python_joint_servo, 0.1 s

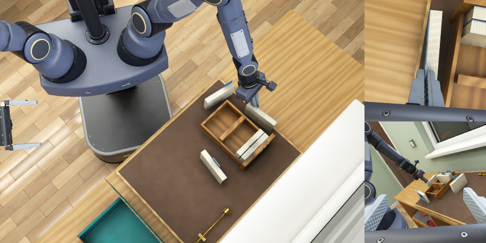R joints 47 16 11 117 52 90 62, 350 -205 355, 15 99 -7, 90 -16 -40, 110. L joints 26 25 -26 118 42 3 125, 351 500 105, 30 22 -93, 58 -81 0, 2. Torso joints 539. Base. Camera 793 122 1369, -32 8 -94, 24 97 0
right.servo_j([0.822, 0.279, 0.193, 2.037, 0.914, 1.577, 1.090])
right.gripper.move(0.110)
left.servo_j([0.450, 0.434, -0.453, 2.063, 0.738, 0.060, 2.180])
left.gripper.move(0.002)
torso.move(0.539)
base.move(0.000, 0.000, 0.000)

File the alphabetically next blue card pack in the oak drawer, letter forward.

left.servo_j([0.434, 0.430, -0.470, 2.063, 0.736, 0.068, 2.183])
left.gripper.move(0.000)
